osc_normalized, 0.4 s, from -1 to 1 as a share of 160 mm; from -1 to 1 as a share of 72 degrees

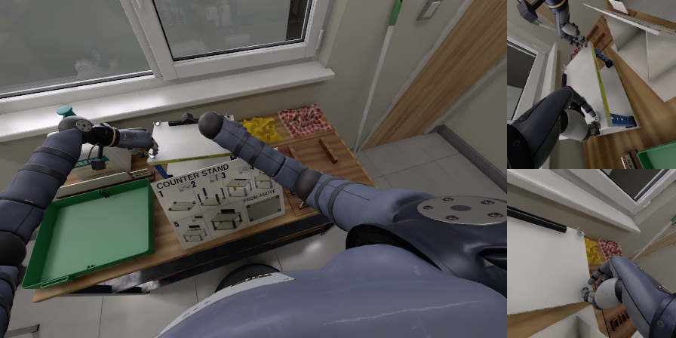R 590 -109 218, 0 0 -100, 73 -68 0, 5, tips 17 33 125, 15 62 125, 6 44 74, -10 40 66, -21 39 59. L 645 187 218, 23 3 -97, -7 100 1, 3, tips 16 -33 124, 16 -58 125, 7 -44 73, -10 -41 65, -21 -39 58. Base. Head -20 57. Camera 115 -22 773, 51 -19 -84, -34 -94 0

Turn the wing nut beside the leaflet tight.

[-0.001, 0.002, 0.062, 0.003, 0.002, 0.580, 0.87, -0.004, -0.008, -0.001, 0.001, 0.002, 0.007, 0.000, 0.000, 0.000, 0.000, 0.000, 0.000, 0.000, 0.000, 0.000, 0.007, -0.007, 0.063, -0.031, 0.055, 0.531, 0.87, 0.000, 0.000, 0.000, 0.002, -0.016, -0.001, 0.000, 0.000, 0.011, 0.000, 0.001, 0.010, -0.002, 0.000, 0.007, 0.000, 0.000, 0.000, 0.000, 0.000]
